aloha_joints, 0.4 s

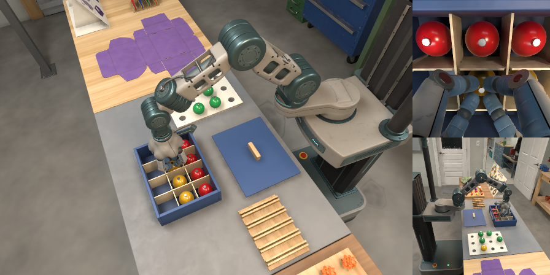R joints 13 -14 38 88 0 54 -48, 664 -27 73, 0 0 -100, 66 75 0, 16, tips 0 -18 157, 17 0 157, 0 17 157, -17 0 157. Torso joints 581. Base. Camera 662 509 931, -14 -56 -82, -94 33 -7
[0.220, -0.241, 0.668, 1.541, -0.001, 0.935, -0.834, 0.10, 0.000, -0.018, 0.157, 0.017, 0.000, 0.157, 0.000, 0.017, 0.157, -0.017, 0.000, 0.157, 0.581, 0.000, 0.000, 0.000]

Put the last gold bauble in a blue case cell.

[0.269, -0.234, 0.531, 1.594, -0.001, 1.019, -0.888, 0.12, 0.000, -0.019, 0.157, 0.020, 0.000, 0.158, 0.000, 0.019, 0.158, -0.020, 0.000, 0.157, 0.581, 0.000, 0.000, 0.000]
